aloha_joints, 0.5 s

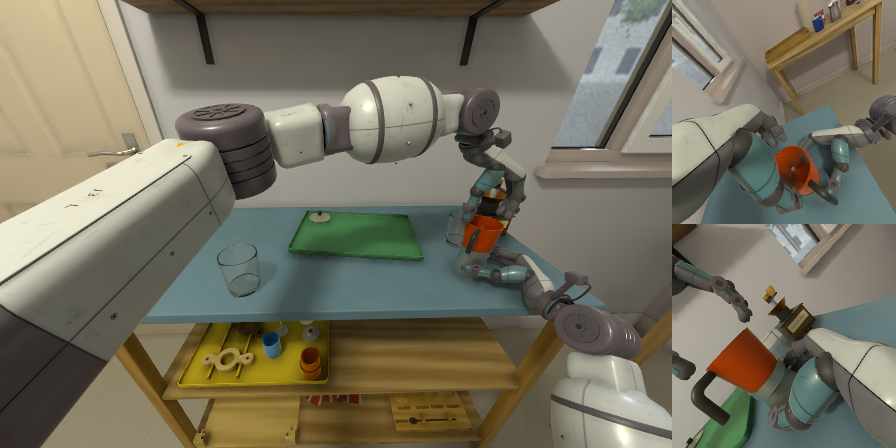R joints 51 14 7 110 46 -52 59, 837 -218 920, 49 85 -20, 87 -50 1, 66, tips 22 13 153, 34 96 155, 9 101 155. L joints 137 10 -92 70 103 -59 -2, 841 -209 1061, -1 1 -100, -48 88 1, 89, tips 21 -3 153, 33 -113 155, 9 -113 155. Torso joints 324. Camera 254 24 1301, 85 22 -47, 25 -97 0
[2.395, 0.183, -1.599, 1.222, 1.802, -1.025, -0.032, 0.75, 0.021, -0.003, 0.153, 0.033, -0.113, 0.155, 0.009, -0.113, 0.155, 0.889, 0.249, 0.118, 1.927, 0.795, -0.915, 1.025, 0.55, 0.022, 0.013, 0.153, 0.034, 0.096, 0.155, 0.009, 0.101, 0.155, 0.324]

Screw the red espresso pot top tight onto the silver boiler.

[2.567, 0.132, -1.819, 1.372, 1.466, -1.081, 1.018, 0.75, 0.022, -0.003, 0.153, 0.033, -0.113, 0.155, 0.009, -0.113, 0.155, 0.886, 0.247, 0.117, 1.924, 0.794, -0.910, 1.021, 0.42, 0.022, 0.043, 0.149, 0.033, 0.082, 0.153, 0.008, 0.084, 0.151, 0.326]
